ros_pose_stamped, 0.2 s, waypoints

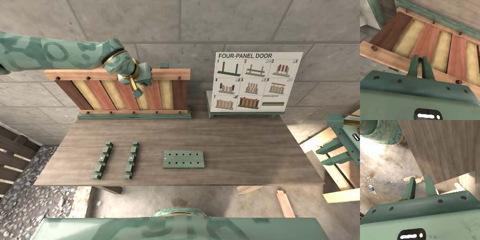R 286 -438 248, 0 0 -100, 98 -19 0, 24. L 601 143 285, 58 -16 -80, 0 98 -20, 11. Base. Head 0 51. Camera 143 0 606, 62 0 -78, 0 -100 0
right_pose: {position: {x: 0.2859, y: -0.4378, z: 0.2477}, orientation: {x: -0.771, y: -0.637, z: -0.002, w: 0.001}}
right_gripper: {position: 0.0240}
left_pose: {position: {x: 0.6011, y: 0.1426, z: 0.2847}, orientation: {x: -0.031, y: 0.948, z: -0.097, w: 0.302}}
left_gripper: {position: 0.0114}
base: {forward: 0.0000, left: 0.0000, turn_left: 0.000}
head: {pan: -0.001, tilt: 0.898}

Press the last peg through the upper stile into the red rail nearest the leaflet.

left_pose: {position: {x: 0.6024, y: 0.1428, z: 0.2841}, orientation: {x: -0.032, y: 0.948, z: -0.097, w: 0.303}}
left_gripper: {position: 0.0000}
base: {forward: 0.0002, left: 0.0000, turn_left: 0.000}
head: {pan: -0.004, tilt: 0.896}
